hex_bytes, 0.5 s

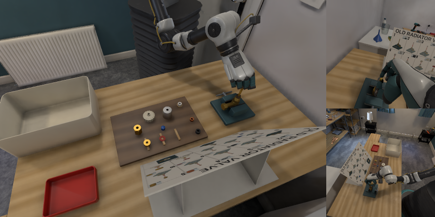R 294 428 441, 42 91 5, 21 -4 -98, 6, tips 18 31 107, 18 59 108, 7 44 68, -10 41 61, -21 40 55. Base. Camera 584, -1 79 61, 100 1 0

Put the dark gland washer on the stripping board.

60F8B967472C7F29C6F768008008008008008008008008008018067EF800800800800800800
